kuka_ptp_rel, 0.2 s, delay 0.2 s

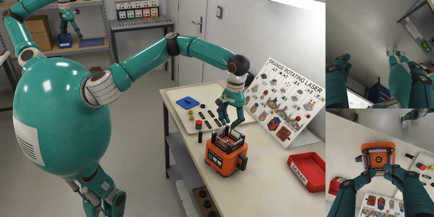R joints 111 40 103 91 71 87 1, 249 -645 214, -1 0 -100, 32 95 0, 16, tips 0 -17 145, 12 16 147, -12 16 146. L joints 129 94 -79 114 -51 111 -36, 300 301 391, 0 0 -100, 0 -100 0, 126, tips 0 75 145, 12 -74 147, -12 -74 147. Torso joints 483. Base. Camera -486 -869 772, 67 49 -55, 57 -82 -3

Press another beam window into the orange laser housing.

R: PTP_REL {A1 -1.36, A2 1.89, A3 1.23, A4 -1.98, A5 0.59, A6 -0.62, A7 0.05}
R: GRIP(16.0)
L: PTP_REL {A1 0.02, A2 -0.04, A3 0.01, A4 0.01, A5 0.02, A6 0.00, A7 0.06}
